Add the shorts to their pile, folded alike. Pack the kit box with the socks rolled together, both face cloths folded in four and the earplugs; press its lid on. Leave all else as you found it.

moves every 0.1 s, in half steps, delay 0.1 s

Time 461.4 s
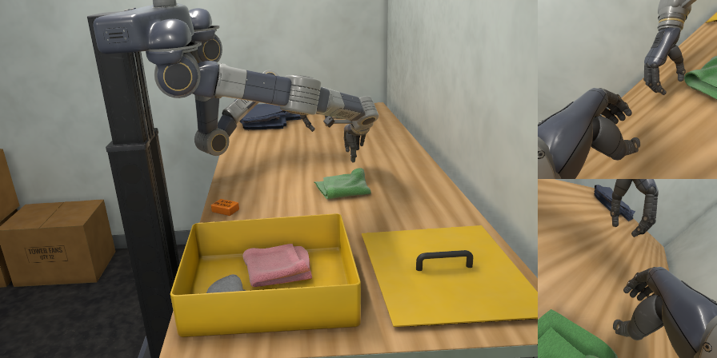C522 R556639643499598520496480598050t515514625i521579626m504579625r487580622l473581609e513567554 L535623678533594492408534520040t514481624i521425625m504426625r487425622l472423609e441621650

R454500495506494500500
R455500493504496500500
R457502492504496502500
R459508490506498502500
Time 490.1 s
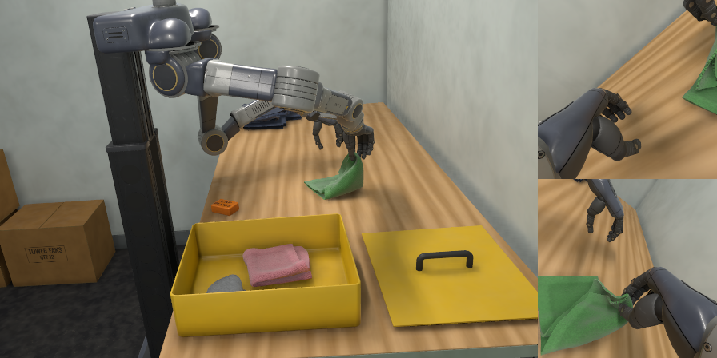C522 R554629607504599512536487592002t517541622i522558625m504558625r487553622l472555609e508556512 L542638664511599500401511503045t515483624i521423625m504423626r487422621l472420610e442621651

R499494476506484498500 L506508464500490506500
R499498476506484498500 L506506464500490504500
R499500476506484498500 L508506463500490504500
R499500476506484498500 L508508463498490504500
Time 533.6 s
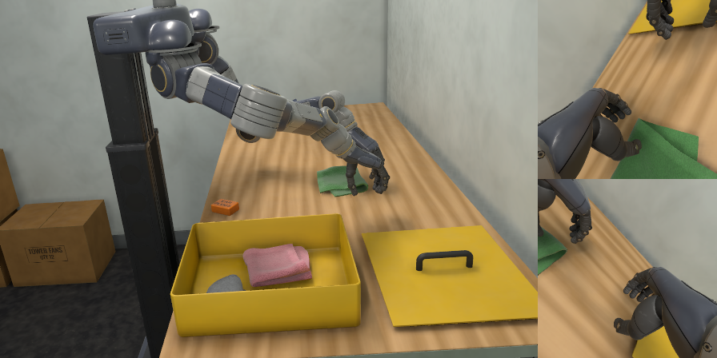C522 R554636560503600501597497524046t515517624i521578625m504577625r487577622l472580610e490558488 L561644609497600502415496553047t515484624i521422626m504422626r488422621l472420609e476613657

L502516498502494502500
L502518498500494504500
L502518498500494502500
L502514500502496500500
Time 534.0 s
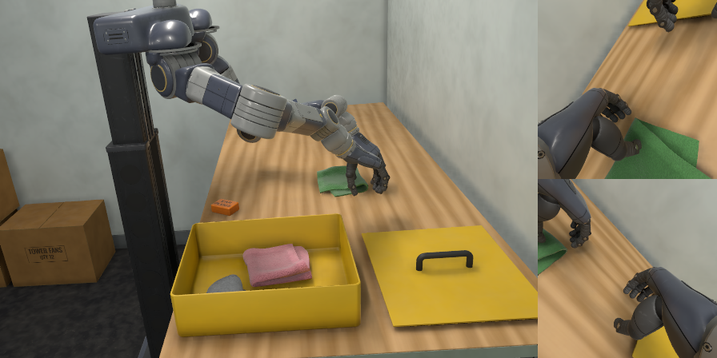C522 R554636560503600501597497524046t515517624i521578625m504577625r487577622l472580610e490558488 L562648608494600503413493549047t515484624i521422626m504422626r488422621l472420609e477613657

L498512500
L498512500500500500500
L498512500t500497500i500502500m500502500r500502500l500502500
L496506502t500495500i500503500r500506500l500506500
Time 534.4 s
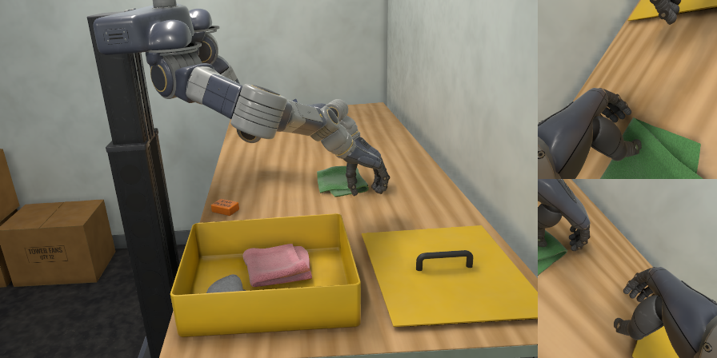C522 R554636560503600501597497524046t515517624i521578625m504577625r487577622l472580610e490558488 L563651608493600504412492548047t515484624i521422626m504422626r488422621l472420609e477613656

L494502504500500502500t500497500i500503500m500504500r500503500l500503500
L494500504t500497500i500503500m500502500r500505500l500505500
L494500502t501491499i500506499m500503499r500505500l500505500
L494500502t500499500i500501500m500501500r500503500l500503500
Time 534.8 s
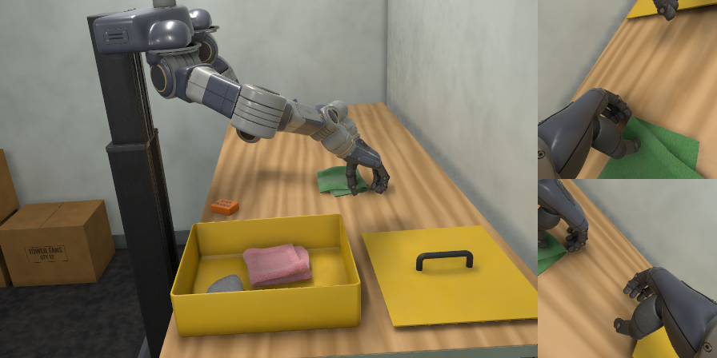C522 R554636560503600501597497524046t515517624i521578625m504577625r487577622l472580610e490558488 L562652608492600504412491548040t515481624i521426626m504426626r488427622l472425609e476613656

L494500504502500502500t500494499i500503499m500503499r500504500l500504500
L494498504t500488498i500507499m500505499r500503500
L494498502500500502500t501482496i500511498m500507499
L494500502500500502500t501484496i500509498m500506499r500503500l500503500
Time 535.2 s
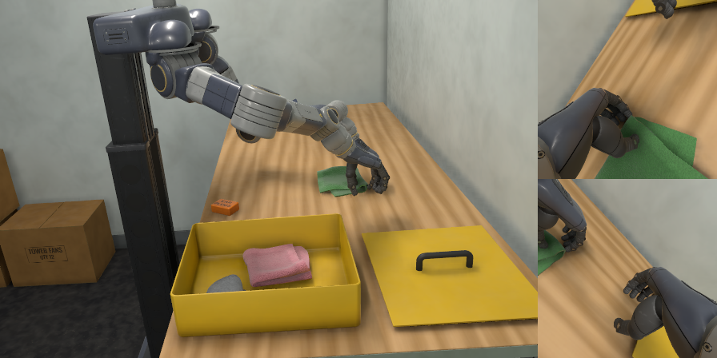C522 R554636560503600501597497524046t515517624i521578625m504577625r487577622l472580610e490558488 L561652609491599505413490548028t515473623i521431625m504429624r488432622l472430609e476613656

L496498504502500502500t501489497i500507499m500506500r500504500l500504500
L494498504502500502500t500493498i500505499m500505499r500505500l501505500
L494498502502500504500i500505499r500504500l501504500
L494500502t500494498i500506499m500504499r500504500l500504500
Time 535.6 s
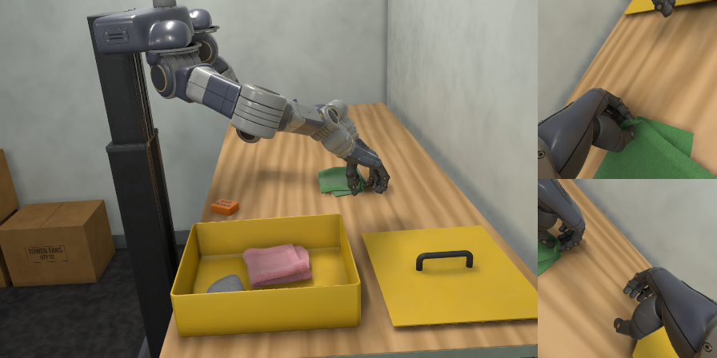C522 R554636560503600501597497524046t515517624i521578625m504577625r487577622l472580610e490558488 L560652609489599506413488547006t517459621i521440623m504437624r488437622l472435609e476613656

L496498502502500504500
L494500504502500506500t500493498i500506499m500503500r500502500l500502500
L494498502502500504500t500492497i500507498m500503500r500502500l500502500
L494498502502500504500t500491497m500503500r500502500l500502500
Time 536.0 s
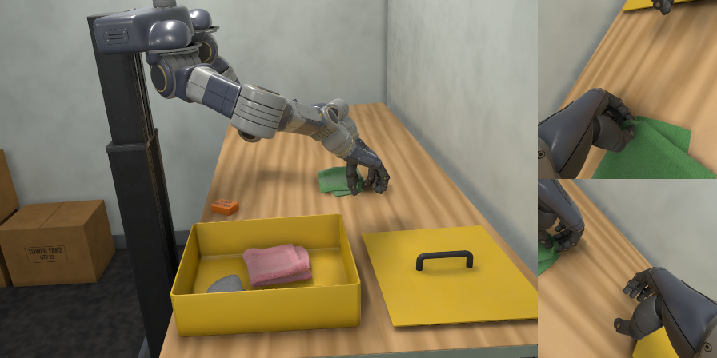C522 R554636560503600501597497524046t515517624i521578625m504577625r487577622l472580610e490558488 L559652610486599508413484547004t517459621i521441624m504439623r488441622l472439609e478613656

L494498502i499508498m500504499r500502500l500502500
L496500502500500502500r500502500l500502500
L496500502502500504500t500490497i499508498r500502500l500502500
Li500508497m501504499
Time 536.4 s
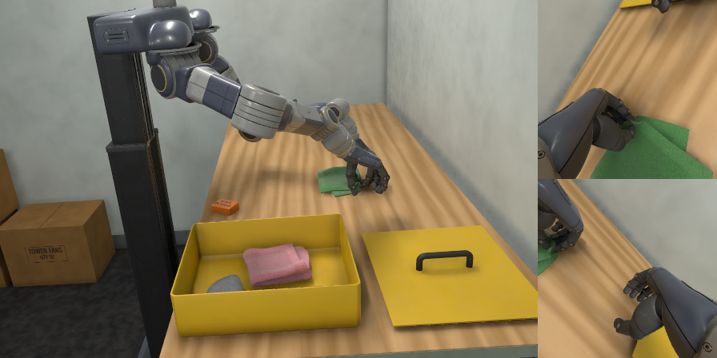C522 R554636560503600501597497524046t515517624i521578625m504577625r487577622l472580610e490558488 L558652610484598509414482547003t517459621i521442624m504441624r488443622l472441609e478612656

Lt501489496i500509497r500502500l500502500
Lm500505499
Lt500489496
hold
Lt500488495i499510497r500501500l500501500
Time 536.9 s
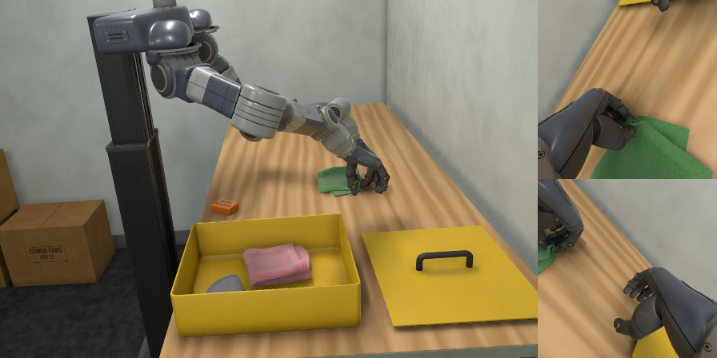C522 R554636560503600501597497524046t515517624i521578625m504577625r487577622l472580610e490558488 L558652610482598510414480547002t517459622i521442625m503442625r488446622l472444609e479612656

hold
Lm501505498
Lt501487495r500501500
L498494504498502498500
L496486506496506494500i500510496
L496480506495508490500l501501500
L496478506493508490500
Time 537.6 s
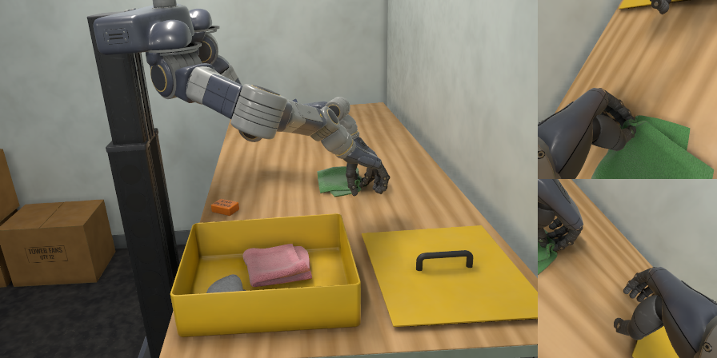C522 R554636560503600501597497524046t515517624i521578625m504577625r487577622l472580610e490558488 L558651610484598509415482549002t517459622i521442625m504442625r488447622l472445609e478612656

L496478506493508490500
L496480506493508490500t500487495
L498480506493508490500
L498480506496508492500
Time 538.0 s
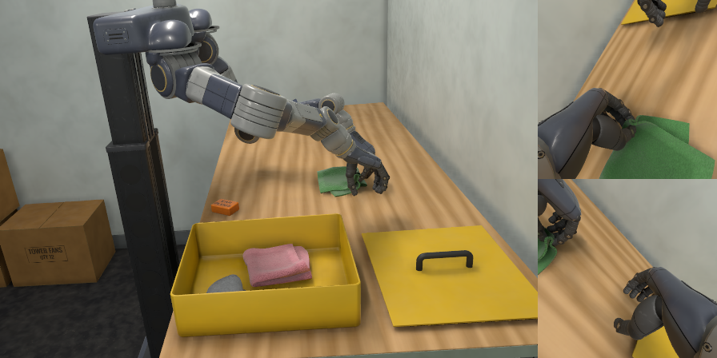C522 R554636560503600501597497524046t515517624i521578625m504577625r487577622l472580610e490558488 L558647611492600505417491555002t517459622i521442625m504442625r488447622l473446609e474614658

L496484506496506494500
hold
hold
L498498500
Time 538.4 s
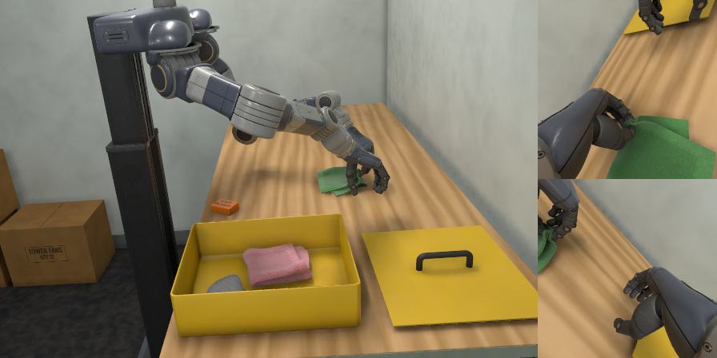C522 R554636560503600501597497524046t515517624i521578625m504577625r487577622l472580610e490558488 L558644612497600502419496558002t517459622i521442625m504442625r488447622l473446609e472615659

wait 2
L498492508500504498500
L499486516498510498500
L499482520498514498500
L499482522498514496500
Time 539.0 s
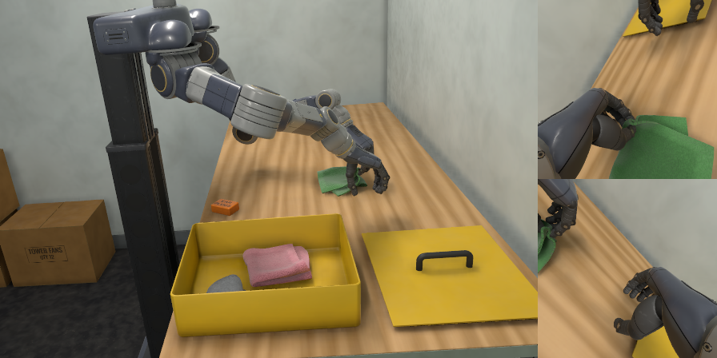C522 R554636560503600501597497524046t515517624i521578625m504577625r487577622l472580610e490558488 L558642614498600502421497561002t517459622i521442625m504442625r488447622l473446609e472615659

L499484522496514496500
L499484522496514498500e507494518
L499482522498514498500
L497484524498514498500
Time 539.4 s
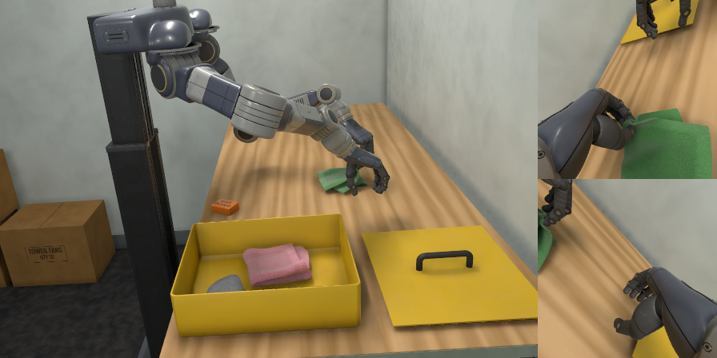C522 R554636560503600501597497524046t515517624i521578625m504577625r487577622l472580610e490558488 L559639618500600499428501569002t517459622i521442625m504442625r488447622l473446609e473614662

L497484524498516498500
L500484526498516498500
L500484526496516498500
L498486526496516498500
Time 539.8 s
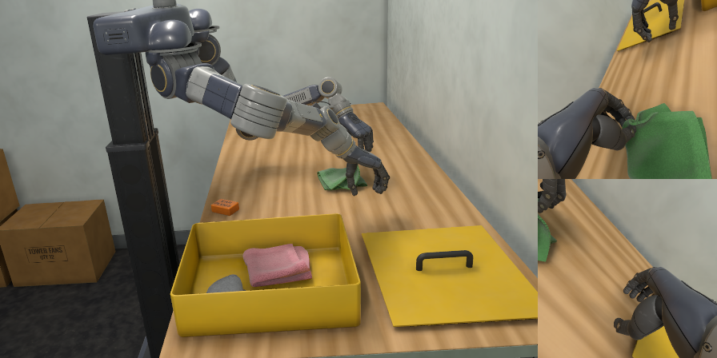C522 R554636560503600501597497524046t515517624i521578625m504577625r487577622l472580610e490558488 L559635623502600498437503577001t518459622i521442625m504442625r488447622l473446609e474613665

L498486526496516496500
R498498502500502500500 L498486526496518496500
R499500512500504500500 L498486526496518498500
R499502524500506502500 L498486526496516498500
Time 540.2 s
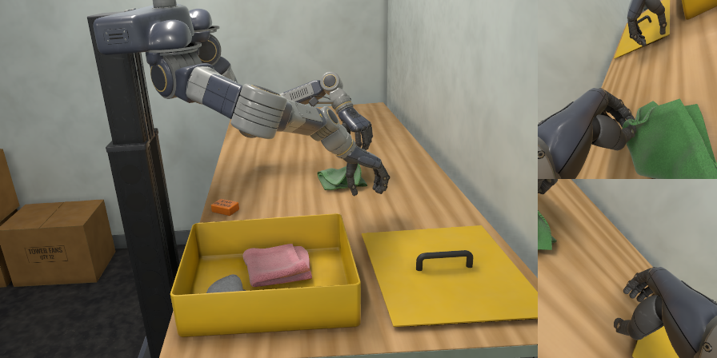C522 R554636560503600501597497523046t515517624i521578625m504577625r487577622l472580610e490558489 L559632629503600494447507585001t518459622i521442625m504442625r488447622l473446609e476612667

R500502530498506502500e525506525 L500486528494516498500
R500502532498506502500e528506528 L498488528494518498500
R498504534500508502500e526510529 L498488528496518498500
R498504536500508502500 L498490526496516498500
